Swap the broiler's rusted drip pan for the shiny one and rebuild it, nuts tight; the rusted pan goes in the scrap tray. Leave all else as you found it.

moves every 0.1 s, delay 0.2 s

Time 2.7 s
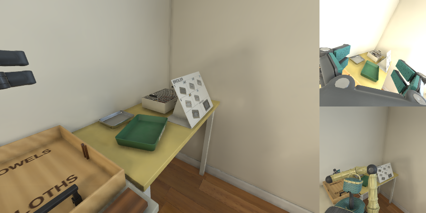C523 R433510310514506599598485487112e536466278 E502522

hold
R500499500
R500496500e500496500
R500492500e500492500
R500489500e500489500
R500487500e500486500
R500483500e500483500
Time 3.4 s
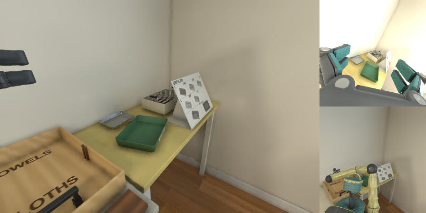C523 R433510310514506599598485487112e536467278 E502522

R500480499e500480500
R500477499e501479500
R500474500e502478499
R500475500e501479499
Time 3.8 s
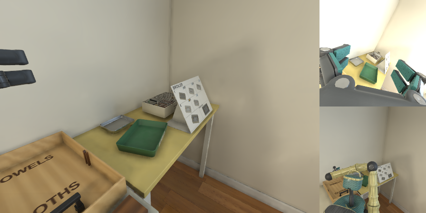C523 R433509310514506599598485487112e536467278 E502522

R500477500e501479499
R500480500e500480500
R500480500e500480500
R500481500e499480500
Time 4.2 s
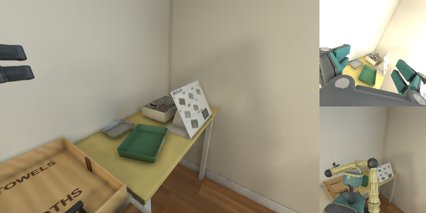C523 R433508310514506599598485487112e537467278 E502522

R500480500e499479500
R500479500e500479500
R500480500e500479500
R500479500e500479500
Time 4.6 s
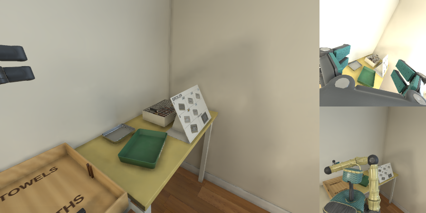C523 R433508310514506599598485487112e537466278 E502522

R500479500e499479500
R500478500e500479500
R500479500e500479500
R500480499e499479500
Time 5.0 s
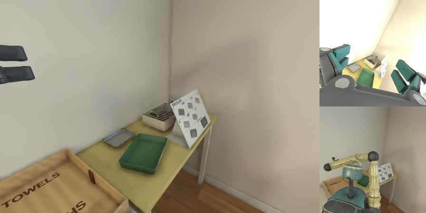C523 R433508310514506599598485487112e537467278 E502522

R500479499e500479500
R499478500e500479500
R500479500e500479500
R500479500e500479500
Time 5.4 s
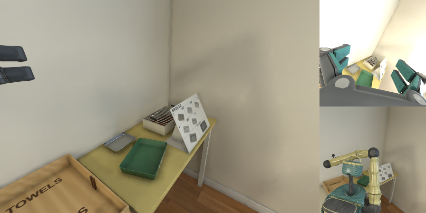C523 R433508310514506599598485487112e537467278 E502522

R500479500e500479500
R500480500e500479500
R500479500e500479500
R500479500e500479500
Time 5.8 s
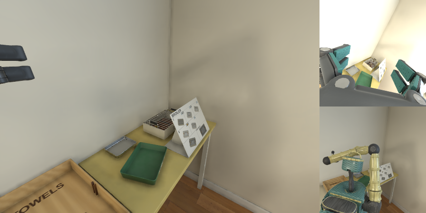C523 R433508310514506599598485487112e537467278 E502522

R500479500e500479500
R500479500e500479500
R500479500e500479500
R500479500e500479500
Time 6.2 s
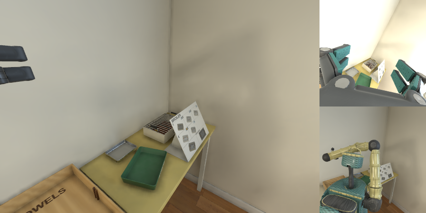C523 R433508310514506599598485487112e537467278 E502522

R500480500e500479500
R500479500e500479500
R500479500e500479500
R500478499e500479500
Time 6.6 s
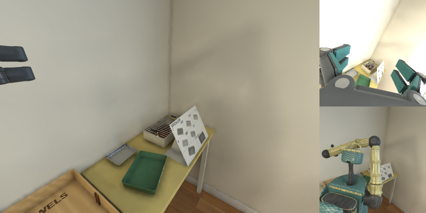C523 R433508310514506599598485487112e537467278 E502522

R500478499e500479500
R500478500e500479500
R500480500e500479500
R500481500e499480500
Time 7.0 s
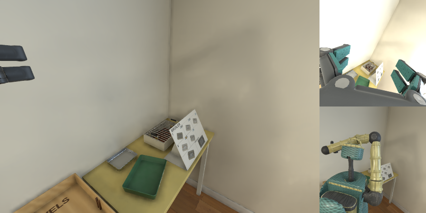C523 R433508310514506599598485487112e537466278 E502522

R499484500e498480501
R499487500e498482502
R500491500e499488501
R500494500e500494500
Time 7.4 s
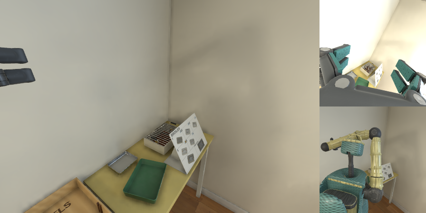C523 R433509310514506599598485487112e536467278 E502522

hold
hold
hold
hold
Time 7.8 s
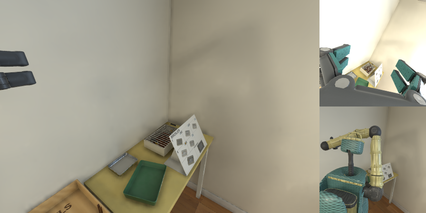C523 R433510310514506599598485487112e536466278 E502522

B500500497
B500500487
B500500475
B500500463
R502500500 B500500451
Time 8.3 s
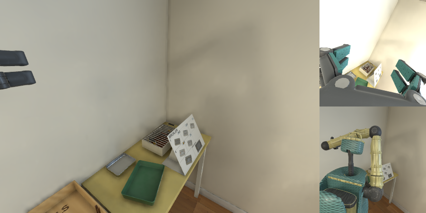C523 R433510310514506599598485487112e536466278 E502522

B500500441
R501499501 B500500433
B500500428
B500500424
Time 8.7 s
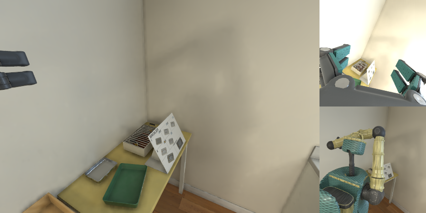C523 R434510310514506599598485487112e535466279 E502522

B500500423
B500500423
B500500426
B500500430
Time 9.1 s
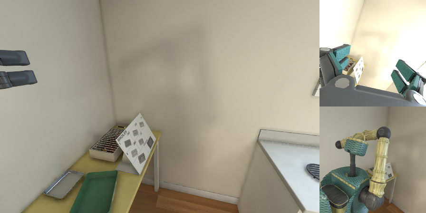C523 R434510311514506599598485487112e535466279 E502522

R500500499 B500500438
B500500447
B500500457
B500500469
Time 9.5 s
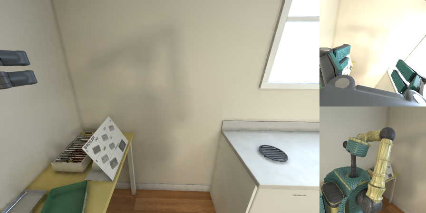C523 R434510310514506599598485487112e535466279 E502522

B500500481
R498500499 B502500493
B512500500
B528500501
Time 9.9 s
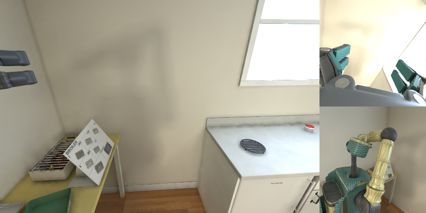C523 R434510310514506599598485487112e536466278 E502522

B541500501
B546500501
B544500501
B534500501
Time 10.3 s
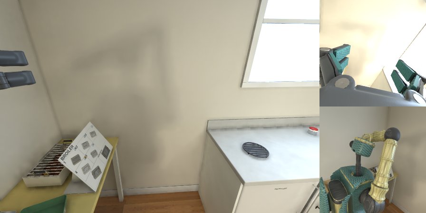C523 R433510310514506599598485487112e536466275 E502522

B518500501
hold
hold
B502500500
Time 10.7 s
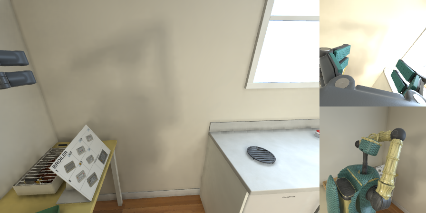C523 R433510310514507599598485487112e536466277 E502522

B503500500
B504500500
B504500500
B505500500
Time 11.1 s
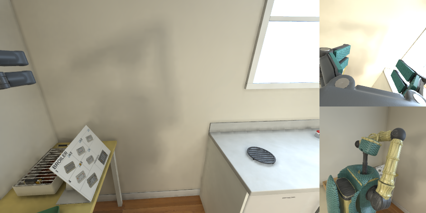C523 R433510310514507599598485487112e536466278 E502522

B506500500
B507500500
B508500500
B509500500
